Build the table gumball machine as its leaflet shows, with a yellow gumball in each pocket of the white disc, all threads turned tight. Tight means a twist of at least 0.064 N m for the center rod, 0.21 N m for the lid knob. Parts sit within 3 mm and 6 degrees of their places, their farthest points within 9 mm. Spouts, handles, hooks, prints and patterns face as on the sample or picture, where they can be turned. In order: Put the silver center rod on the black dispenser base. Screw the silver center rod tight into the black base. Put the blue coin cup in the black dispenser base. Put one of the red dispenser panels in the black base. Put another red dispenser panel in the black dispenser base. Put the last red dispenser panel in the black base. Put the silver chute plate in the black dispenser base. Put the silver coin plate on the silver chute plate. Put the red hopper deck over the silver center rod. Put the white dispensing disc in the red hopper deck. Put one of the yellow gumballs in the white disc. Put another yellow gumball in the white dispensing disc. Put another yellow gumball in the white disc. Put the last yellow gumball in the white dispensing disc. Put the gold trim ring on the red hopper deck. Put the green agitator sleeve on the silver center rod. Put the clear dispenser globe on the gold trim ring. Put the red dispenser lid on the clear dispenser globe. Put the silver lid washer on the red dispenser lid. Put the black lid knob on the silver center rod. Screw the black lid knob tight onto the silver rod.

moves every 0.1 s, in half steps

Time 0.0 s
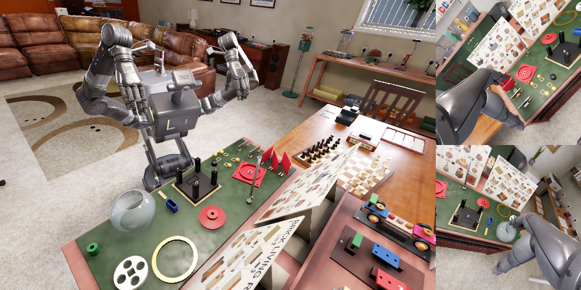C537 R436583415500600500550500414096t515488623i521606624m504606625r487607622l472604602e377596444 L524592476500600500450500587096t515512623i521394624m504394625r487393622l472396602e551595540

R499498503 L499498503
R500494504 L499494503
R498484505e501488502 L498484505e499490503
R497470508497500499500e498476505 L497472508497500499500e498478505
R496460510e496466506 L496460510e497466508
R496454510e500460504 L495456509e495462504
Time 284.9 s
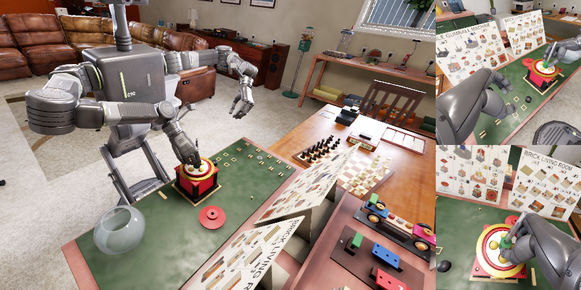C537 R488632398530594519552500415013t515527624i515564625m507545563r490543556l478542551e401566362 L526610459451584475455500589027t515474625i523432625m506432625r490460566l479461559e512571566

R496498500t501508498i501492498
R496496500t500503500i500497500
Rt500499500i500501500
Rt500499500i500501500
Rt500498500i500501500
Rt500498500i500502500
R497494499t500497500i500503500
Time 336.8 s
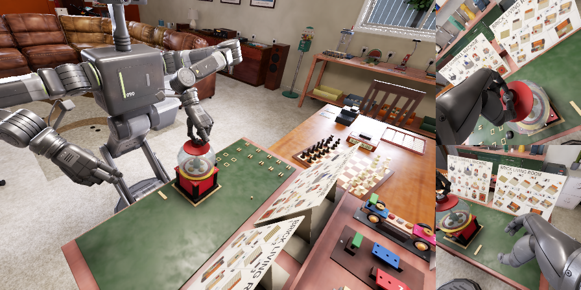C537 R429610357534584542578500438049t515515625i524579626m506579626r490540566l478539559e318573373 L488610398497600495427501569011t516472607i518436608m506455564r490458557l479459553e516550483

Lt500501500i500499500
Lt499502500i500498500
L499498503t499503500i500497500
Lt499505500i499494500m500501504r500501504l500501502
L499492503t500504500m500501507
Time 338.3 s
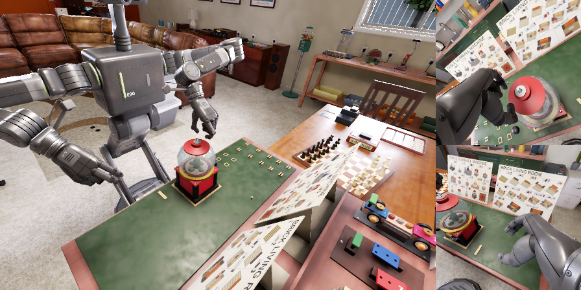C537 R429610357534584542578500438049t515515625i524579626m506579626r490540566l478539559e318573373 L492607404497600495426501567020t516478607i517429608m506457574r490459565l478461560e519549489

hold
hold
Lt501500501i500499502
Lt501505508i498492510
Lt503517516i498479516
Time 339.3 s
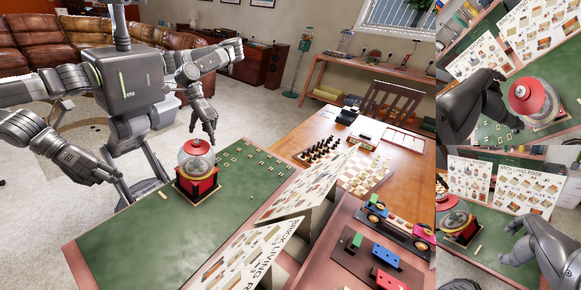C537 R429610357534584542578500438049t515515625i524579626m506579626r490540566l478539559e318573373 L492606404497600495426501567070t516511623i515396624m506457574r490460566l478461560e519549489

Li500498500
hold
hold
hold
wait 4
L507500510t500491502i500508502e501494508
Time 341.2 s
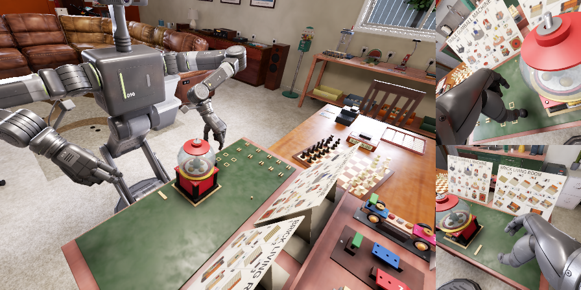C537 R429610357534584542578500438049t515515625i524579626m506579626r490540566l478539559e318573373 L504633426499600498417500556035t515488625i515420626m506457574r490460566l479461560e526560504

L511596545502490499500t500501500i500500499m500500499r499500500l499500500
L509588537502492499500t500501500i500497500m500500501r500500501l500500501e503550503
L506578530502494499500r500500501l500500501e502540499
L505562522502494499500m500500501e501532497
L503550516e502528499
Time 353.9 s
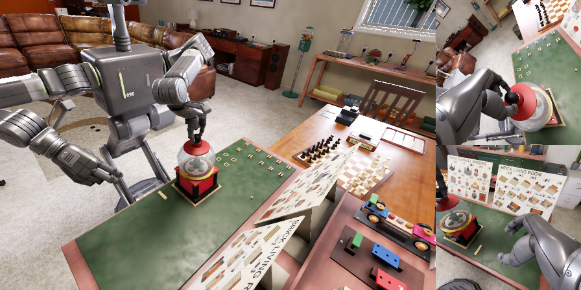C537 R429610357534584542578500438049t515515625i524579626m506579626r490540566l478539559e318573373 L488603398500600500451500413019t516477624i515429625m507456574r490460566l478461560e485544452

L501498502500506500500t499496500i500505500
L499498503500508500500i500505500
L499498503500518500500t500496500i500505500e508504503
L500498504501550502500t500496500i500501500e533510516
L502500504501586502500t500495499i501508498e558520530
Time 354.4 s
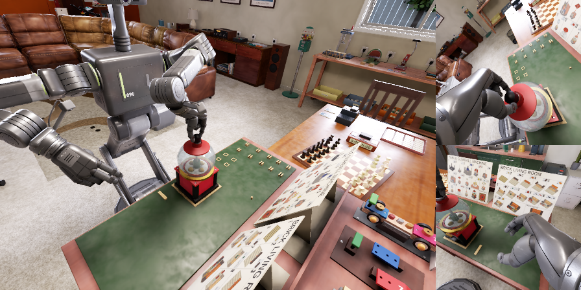C537 R429610357534584542578500438049t515515625i524579626m506579626r490540566l478539559e318573373 L488603398500600500438500422014t515474624i515433626m507456574r490460566l478461560e487544453

L502498504500608500500t500488496i502515495m500500497r500500497l501499498e565512542
L501498502497612499500t501481494i503521493e550476553
L499496503497612499500m500500497r500500497l501500497e543458560
L499496503500612500500m500500497r500500497l500500498
L499498503500614500500m500500497r500500497l500500498
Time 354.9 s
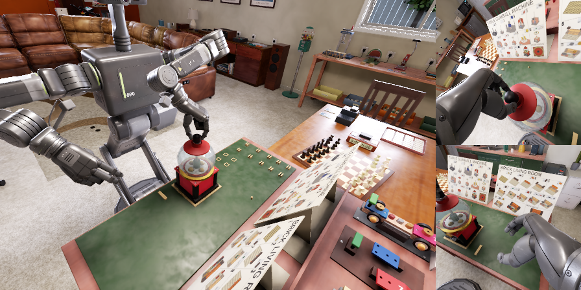C537 R429610357534584542578500438049t515515625i524579626m506579626r490540566l478539559e318573373 L488603398500600500400500503012t515472624i515435625m507456570r490460562l479461556e501541467

L499498503500614500500m500500497r500500497l500500498
L499498503500612500500
L499498503500612500500m500500497r500499497l501499498
L499498503500612500500e557538578
L498498505498612501500m500500497l500499498
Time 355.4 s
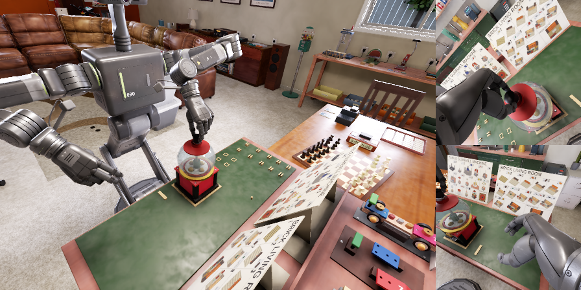C537 R429610357534584542578500438049t515515625i524579626m506579626r490540566l478539559e318573373 L488603398500600500444500583012t515472624i515435625m507456566r491459558l479460553e516546486

L498498505499606503500
L499498503499600503500t501482495m500499498r499499499l500499498e526542537
L499498503500594500500
L500498504500592500500
L500498504500594500500r500499499e507552486
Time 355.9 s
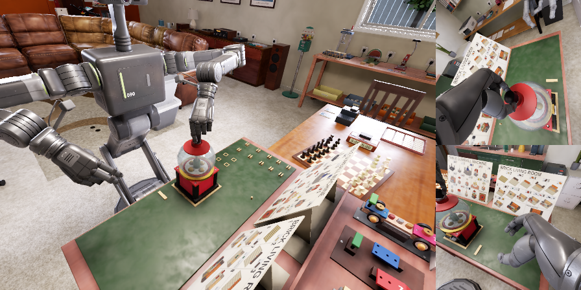C537 R429610357534584542578500438049t515515625i524579626m506579626r490540566l478539559e318573373 L488603398500600500524500597012t515472624i515435625m507455563r490458557l479458551e523557494

L500498504500598500500
L499498503500602500500
L500498504500606500500e476540428
L500498504500612500500
L500498504500614500500e449510404
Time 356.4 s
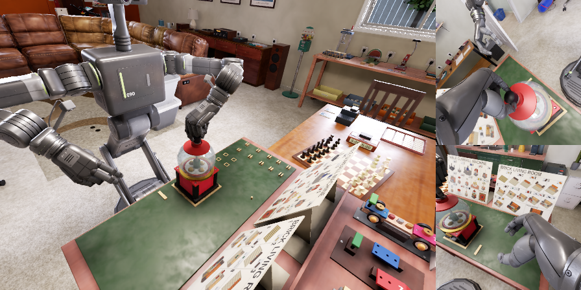C537 R429610357534584542578500438049t515515625i524579626m506579626r490540566l478539559e318573373 L488603398500600500589500546012t515472624i515435625m507455563r490458556l479458551e519568481

L500498504500610500500
L500498504500576500500
hold
hold
hold
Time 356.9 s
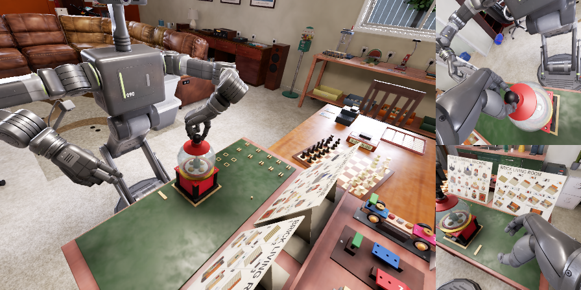C537 R429610357534584542578500438049t515515625i524579626m506579626r490540566l478539559e318573373 L488603398499600500600501494012t515472624i515435625m507455563r490458556l479458551e511568468

hold
Lt501490497i502511497
L500498504499494498500t500499500i500501500
L500498504500484500500t500501500i500499500
L502498504498466501500t500501500i500498500
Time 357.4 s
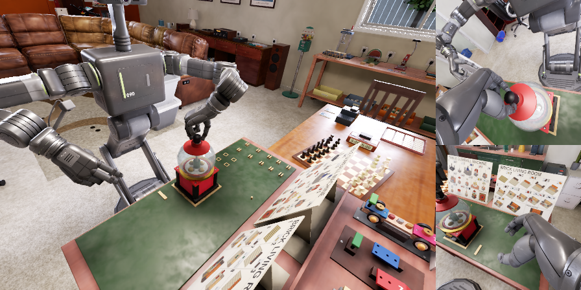C537 R429610357534584542578500438049t515515625i524579626m506579626r490540566l478539559e318573373 L488603398500600500600500501015t514474624i515433625m507455563r490458556l479458551e512568469

L502498504500432500500t501501500i500498500e540496559
L501498502499402498500t501502500i500498500
L500496504500386500500i500498500
L500496504498384501500t500502500i500498500e537462588
L499496503496388502500e521434576
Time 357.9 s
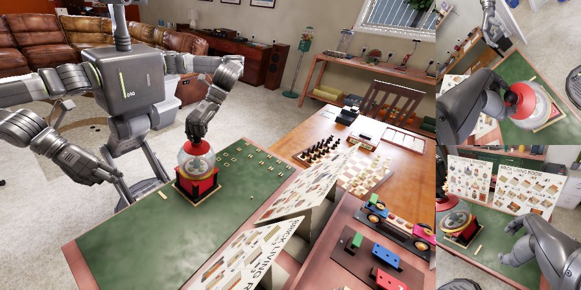C537 R429610357534584542578500438049t515515625i524579626m506579626r490540566l478539559e318573373 L488603398501600501573499568018t515476624i515430625m507455563r490458556l479458551e521565487

L498496501496398502500m500500501r500500501l500500501
L499498503498404501500m500501505r500500503l500501503
L499496503498406501500m500502507r500501503
L499496503498408501500m499501507r500502507l501502505
L499498503501406502500m499500506r500501505l500501503e477456477
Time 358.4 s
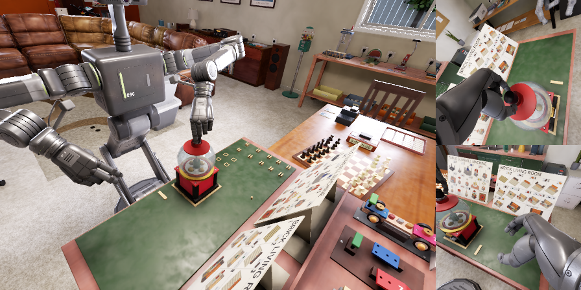C537 R429610357534584542578500438049t515515625i524579626m506579626r490540566l478539559e318573373 L488603398500600500493500600019t515477624i515429626m506457571r490460562l479460556e520548495

L501498502501400502500m500500502l500500503e476476458
L500498500500392500500m500500502r500500502l500500502
L500498500499384498500m500500502r500500502
L501496502500378500500l500500502
L501498502500376500500m500499501r500500501e431478408
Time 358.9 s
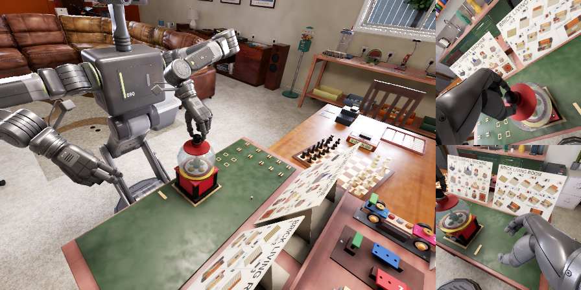C537 R429610357534584542578500438049t515515625i524579626m506579626r490540566l478539559e318573373 L488603398500600500422500562019t515477624i515429626m506457574r490459565l478460558e511541480

L501498502500376500500l501500501e423480411
L501498502502376499500e420490412
L499498503502374499500e433522418
L499498503500376500500e450554423
L500502504501378502500e450548434
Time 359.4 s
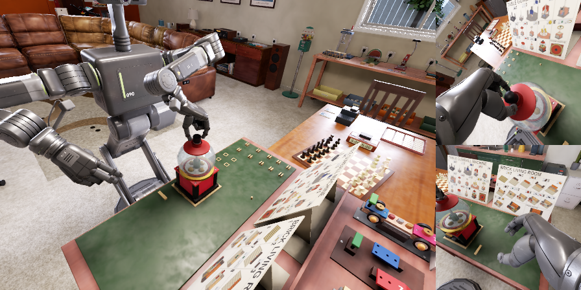C537 R429610357534584542578500438049t515515625i524579626m506579626r490540566l478539559e318573373 L488603398500600499407500463019t515477624i515429626m506456574r490460566l479460559e495543460

L500502506501378502500e434512446
L500498504502396499500e428490459
L499494503499438498500
hold
L502498504
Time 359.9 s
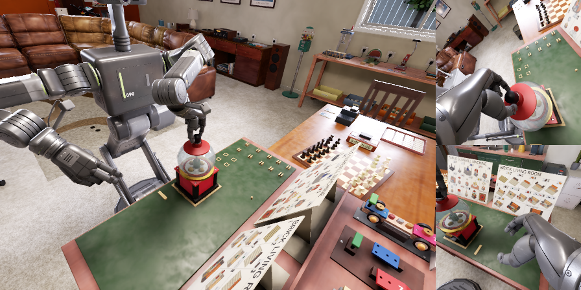C537 R429610357534584542578500438049t515515625i524579626m506579626r490540566l478539559e318573373 L488603398500600500452500413019t515477624i515429626m506456574r490460566l479460559e485544452

hold
Lt500499500i500502500
L499498503500502500500t500495500i500506500
L499498503500506500500
L499498503500510500500t500496500i500506500
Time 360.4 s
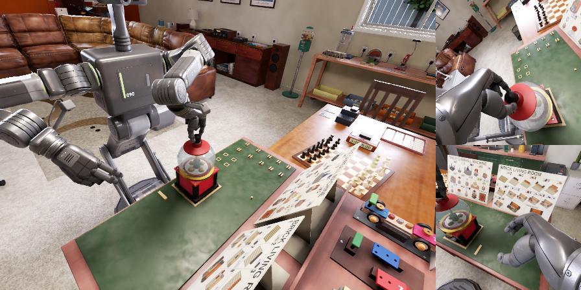C537 R429610357534584542578500438049t515515625i524579626m506579626r490540566l478539559e318573373 L488603398500600500449500414014t515474624i515432626m506456574r490460566l479460559e485544452

L502498504500514500500t500498500i500504499
L502500504500542500500t501491498i502512497m500500498r500500498l500500499e525506513
L500500504501578502500t501483495i503518494m500500497r500500497l500500497e554516529
L499498503498604501500t501480494i503520493m500500497e566516539
L501496502498612501500t501480494i503520493m500500497r500500497l501500498e554482551
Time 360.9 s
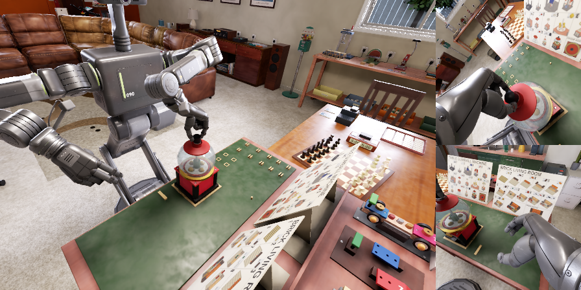C537 R429610357534584542578500438049t515515625i524579626m506579626r490540566l478539559e318573373 L488603398500600500412500453011t516472624i515435625m506456571r490460563l479460557e493546457

L501496502497612499500m500500497r500500497l501500498e541460556
L499496503500612500500m500500497l500500498
L499498503500614500500m500500497r500500497l500500498
L499498503500614500500
L499498503500612500500t500481494m500500497r500499497l500499498
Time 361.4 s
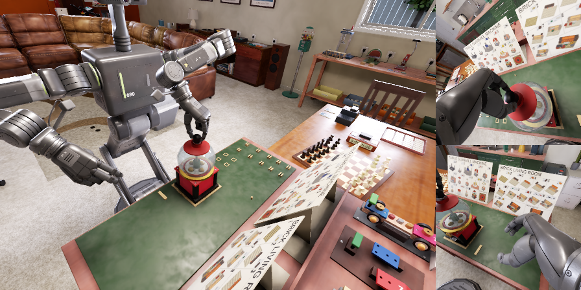C537 R429610357534584542578500438049t515515625i524579626m506579626r490540566l478539559e318573373 L488603398500600500407500537011t516472624i515435625m507456567r490460559l479460554e507541474

L499498503500612500500
L499498503501612502500m500500497l500499498
L499498503499614503500m500499498r499499499e551540574
L499498503498608501500
L499498503498600501500
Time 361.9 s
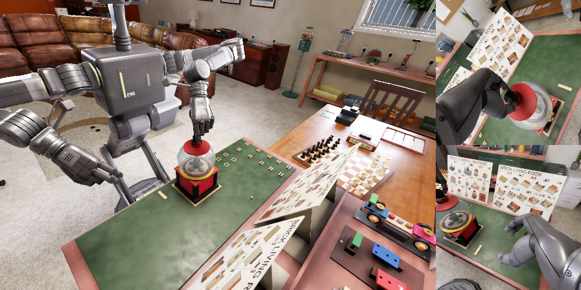C537 R429610357534584542578500438049t515515625i524579626m506579626r490540566l478539559e318573373 L488603398500600500483500599012t515472624i515435625m507455563r490458557l478459552e520549492

L499498503500594500500i504521493r500499499l500499499
L499498503500594500500e513546505
L500498504500592500500
L500498504500594500500
L500498504500600500500e491550452
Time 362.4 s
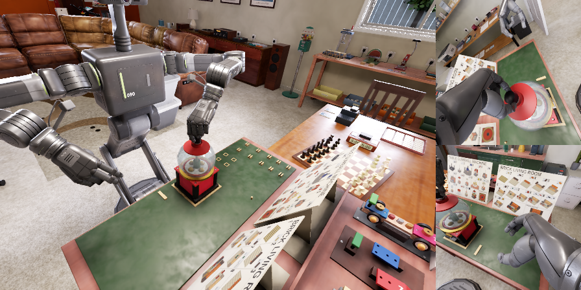C537 R429610357534584542578500438049t515515625i524579626m506579626r490540566l478539559e318573373 L488603398500600500550500587012t514472624i516435625m507455563r490458556l478458551e523562492

L500498504500606500500
L500498504500610500500
L500498504500614500500e451514405
L500498504500614500500
L498496505500584500500
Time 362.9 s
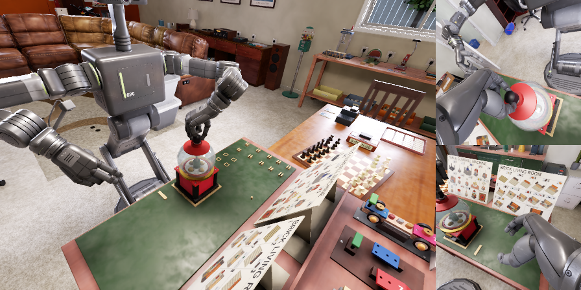C537 R429610357534584542578500438049t515515625i524579626m506579626r490540566l478539559e318573373 L488603398499600500600501505012t514472624i516435625m507455563r490458556l478458551e514568473

L498498505500544500500
Lt503480494i502519493r500499500
hold
hold
L502498504499496498500t502487497i502513497
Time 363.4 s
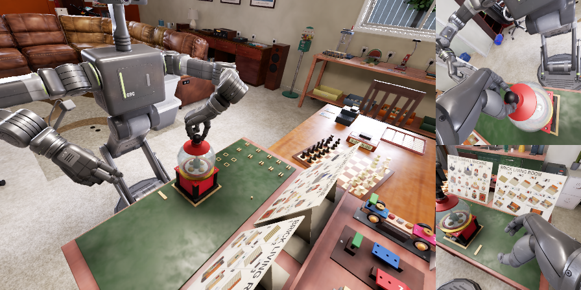C537 R429610357534584542578500438049t515515625i524579626m506579626r490540566l478539559e318573373 L488603398499600500600501493012t514473624i516436625m507455563r490457556l478458551e511568468

L501498502499492498500t501497499i501503499
L502498504499482498500t500501500i500499500
L502498504500466500500t500501500i500499500
L502498504500434500500t500501500i500498500e539496557
L501498502500402500500t501502500i500498500
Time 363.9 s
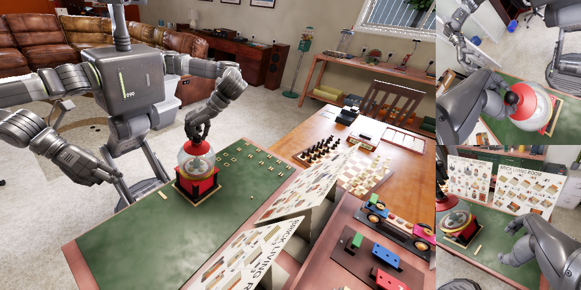C537 R429610357534584542578500438049t515515625i524579626m506579626r490540566l478539559e318573373 L488603398500600500599500517016t513475624i516433626m507455563r490457556l478458551e515568473

L502498504500384500500t501503500i500497500e551476600
L500496504498382501500
L500496504498390501500m500501504r500501502l500501501e521438576
L499496503498400501500t501500500i499499500m500500506r500502506l501502505
L499498503498404501500m500500506r500501504l500502504
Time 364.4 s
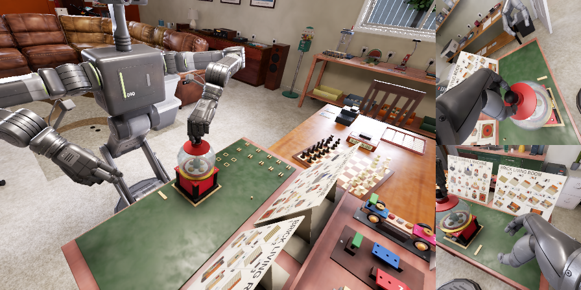C537 R429610357534584542578500438049t515515625i524579626m506579626r490540566l478539559e318573373 L488603398500600501538499592020t515478624i515430626m507456568r490459560l478460554e522558493

L499498503498406501500m500500506r500503504l501502504
L499496503498408501500m500501504r500502504l501502503e475426497
L499498503500406500500m499501504e475452476
L501498502500400500500l500500502e478482459
L500498500498392501500r500500502
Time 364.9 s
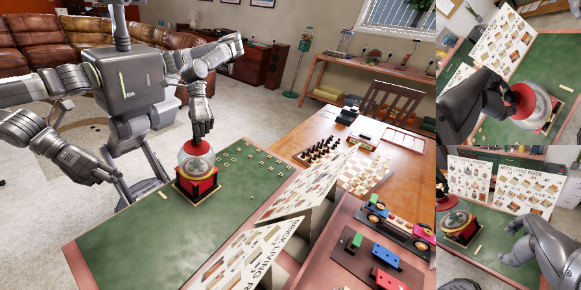C537 R429610357534584542578500438049t515515625i524579626m506579626r490540566l478539559e318573373 L488603398500600500460500592019t515478624i515429626m506457574r490461564l479462558e518545491

L502496499498384501500
L501496502500378500500r500499501l500499501e435462412
L501498502500376500500
L499498503502374499500e420478408
L499500503503374501500
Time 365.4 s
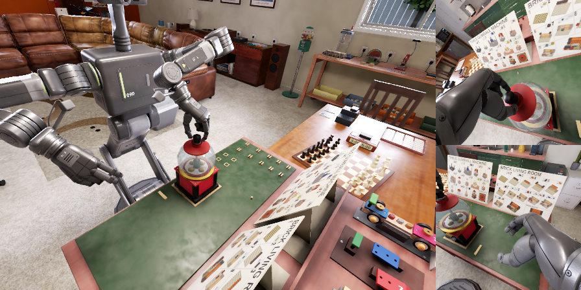C537 R429610357534584542578500438049t515515625i524579626m506579626r490540566l478539559e318573373 L488603398500600499403500526019t515478624i515429626m506457574r490460566l478461559e504539472

L499498503503376501500
L500498504501376502500e449554421
L500500504500376500500e448546433
L500502506503376501500e430514443
L500498504502394499500e425488456
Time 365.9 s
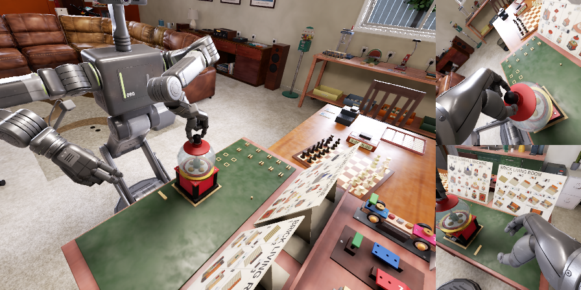C537 R429610357534584542578500438049t515515625i524579626m506579626r490540566l478539559e318573373 L488604398500600500429500429019t515478624i515429626m506457574r490460566l478461559e490545455

L498494501500438500500
L499496503498478501500
hold
hold
L501498502500504500500t500499500i500503500
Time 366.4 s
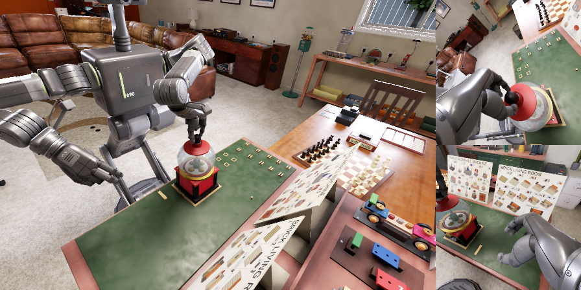C537 R429610357534584542578500438049t515515625i524579626m506579626r490540566l478539559e318573373 L488603398499600500451500413019t515478624i515429626m506457574r490460566l478461559e485544452

L500498500500506500500t500495500i500506500
L499498503500510500500i500506500
L499498503500518500500t500496500e509502507
L500500504500550500500i500506499e533510516
L500500504500586500500t500490497i501513496m500500498r500500498l501500499e556516531
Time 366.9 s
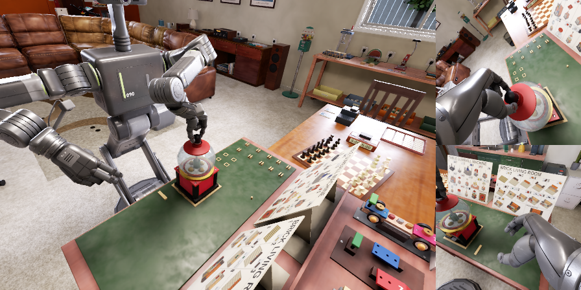C537 R429610357534584542578500438049t515515625i524579626m506579626r490540566l478539559e318573373 L488603398500600501432500427014t516474625i515433626m506457574r490460566l478461559e487545453

L501498502498608501500t500483495i503520494m501500497r500500497l501500497e566510544
L501496502497612499500t501481494i504521493m500500497e550476551
L501496502497612499500t500481494m500500497r500500497l501500497e543458560
L499496503499612498500i503521493m500500497r500500497
L500496500500612500500m500500497r500500497l500500498
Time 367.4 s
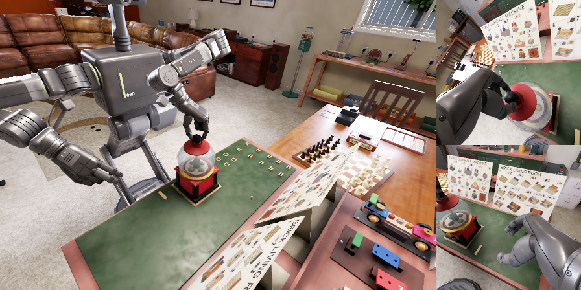C537 R429610357534584542578500438049t515515625i524579626m506579626r490540566l478539559e318573373 L488604398500600500400500503011t516472624i515435625m506457569r490460561l479461555e501541467

L500496500500614500500m500500497r500500497l500500498
L499496503501614502500
L499496503500612500500m500500497r500499497l500499498
L499498503500612500500
L499496503498612501500e548538573
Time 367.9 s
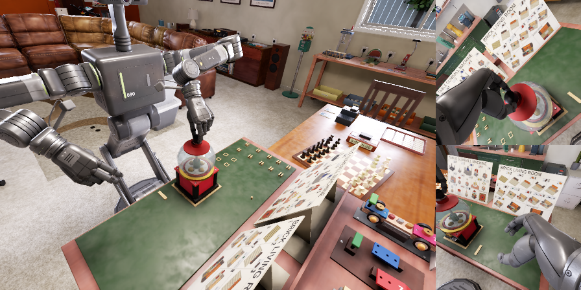C537 R429610357534584542578500438049t515515625i524579626m506579626r490540566l478539559e318573373 L488604398500600501452500588011t515472624i515435625m506457565r491459557l479460552e516546486

L499496503499606503500m500499498r499499499l500499499
L499496503498600501500
L499496503500594500500
L500498504500592500500m500499499r500498499l500499499
L500498504500594500500e507548486
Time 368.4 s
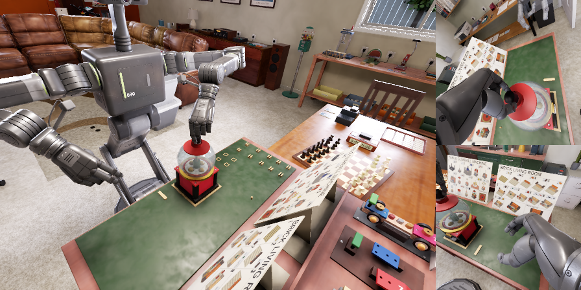C537 R429610357534584542578500438049t515515625i524579626m506579626r490540566l478539559e318573373 L488604398500600500531500595012t515472624i515435625m506455563r490457556l478458551e523557494

L500498504498598501500
L499498503500602500500
L500498504500606500500e476536428
L500496504500610500500
L500496504500614500500
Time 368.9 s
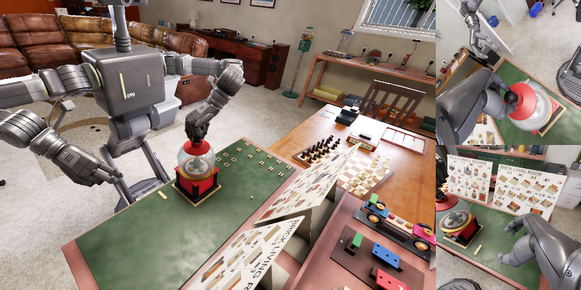C537 R429610357534584542578500438049t515515625i524579626m506579626r490540566l478539559e318573373 L488604398500600500589500545012t515472624i515435625m506455562r490457556l478458551e519568481

L499496503500610500500e436500405
L500496504498576501500
L500496504499536498500
L500498506499508498500
hold
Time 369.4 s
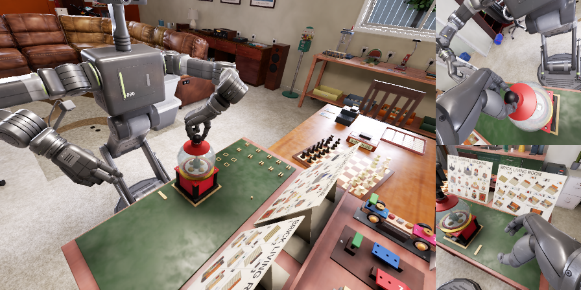C537 R429610357534584542578500438049t515515625i524579626m506579626r490540566l478539559e318573373 L488604398499600500600501494012t516472624i515435625m506455562r490457556l478458551e511568468

hold
L501496502500498500500t500489497i502511497
L501496502500494500500t500499500i500501500
L501496502500484500500t500501500i500499500
L500498504499466498500t500501500i500499500
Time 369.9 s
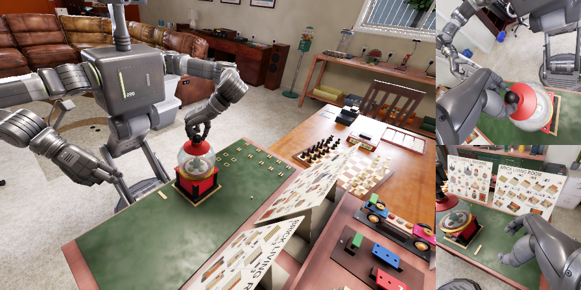C537 R429610357534584542578500438049t515515625i524579626m506579626r490540566l478539559e318573373 L488603398499600500600501501016t515475624i515433626m506455562r490457556l478458551e511568469

L502498504499432498500t500501500i500499500
L502498504500402500500t501502500i500498500e553490589
L502498504500386500500t501503500i500497500
L500496504498384501500t501502500m500500501r500501501l500500501
L497496503498390501500t500501500m500501505r500502504l500502504e520440574
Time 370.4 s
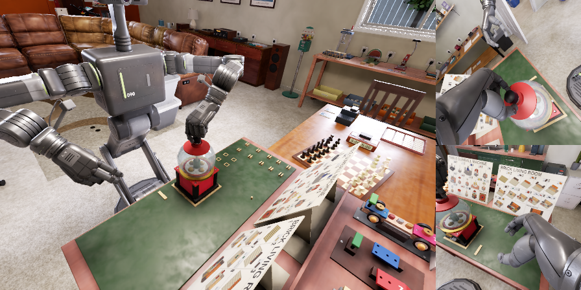C537 R429610357534584542578500438049t515515625i524579626m506579626r490540566l478539559e318573373 L488604398501600501573499568020t516477624i515430626m506455563r490457556l478458551e521565487

L497496503496398502500m500502507r500501503l500501503
L499498503498404501500t499500500m500502508r500501506l500501504
L499498503499406503500m500500506l500500503
L501498502499408503500l500500503
L501498502500406500500m500500502r500500502l501502503e475452476
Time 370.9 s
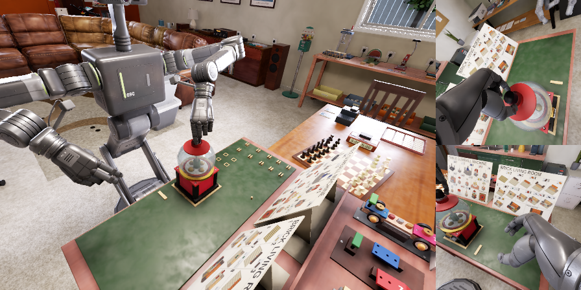C537 R429610357534584542578500438049t515515625i524579626m506579626r490540566l478539559e318573373 L488604398500600500501500600020t515478624i515429626m507457572r490459563l478459557e520548494

L501498502500400500500m500500502r500500502l501501503e474478454
L500496500500392500500l501501502
L500496500498384501500r500501501
L501496502500378500500r500501501e437468412
L501498502500376500500
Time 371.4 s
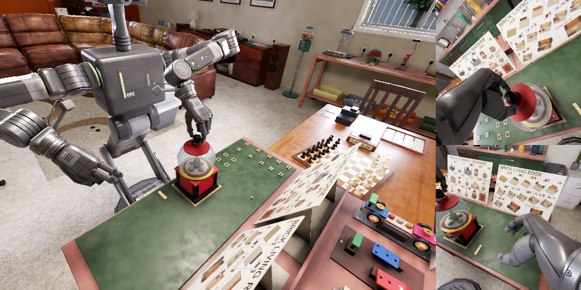C537 R429610357534584542578500438049t515515625i524579626m506579626r490540566l478539559e318573373 L488603398499600500415500553020t515478624i515429626m507457574r490460566l479461559e511542480

L499498503502376499500e420478408
L499500503502376499500e417488411
L499498503502376499500e431518418
L500498504500376500500e452558423
L500500504501376502500e450550434
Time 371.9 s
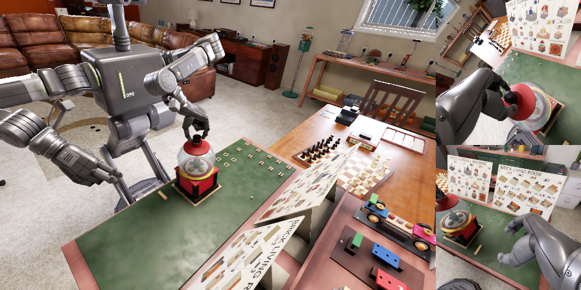C537 R429610357534584542578500438049t515515625i524579626m506579626r490540566l478539559e318573373 L488603398500600499411500454020t515478624i515429626m507457574r490460566l479461559e496543460

L502502506501378502500e433512444
L502498504500396500500e427486457
L499494503499438498500
L499496503500476500500
hold
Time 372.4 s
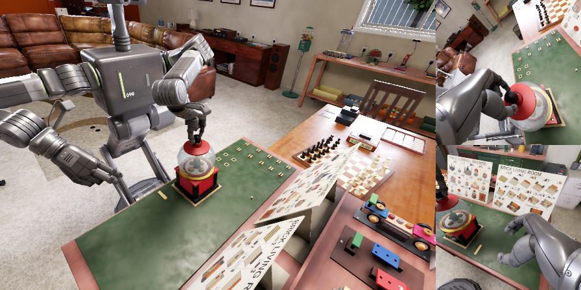C537 R429610357534584542578500438049t515515625i524579626m506579626r490540566l478539559e318573373 L488603398500600500452500413020t515478624i515429626m507457574r490460566l479461559e484544452

hold
L501498502498504501500t500499500i500504499
L499498503500506500500t500495500i500507499
L499498503500510500500i500506500
L499498503500518500500t500496500i500499500e507504501
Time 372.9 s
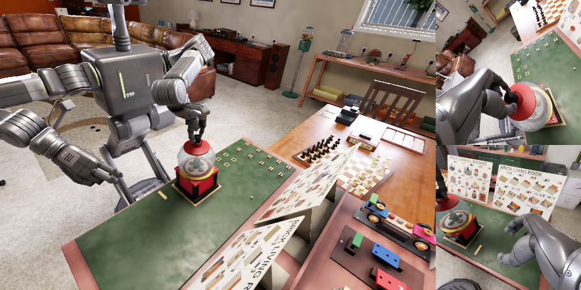C537 R429610357534584542578500438049t515515625i524579626m506579626r490540566l478539559e318573373 L488603398500600500447500415015t515474624i515432626m507457574r490460566l479461559e485544452

L499498503500550500500i501504499e531508517
L500500504500586500500t500491498i502513497m500500498r500499498l500500498e557520528
L502498504498608501500t501484495i503520494m500500497r500500497
L501498502498612501500t501482494i503520493m500500497r500500497l501500497e554476555
L501496502497612499500t501481494i503520493m500500497r500500497e543458560
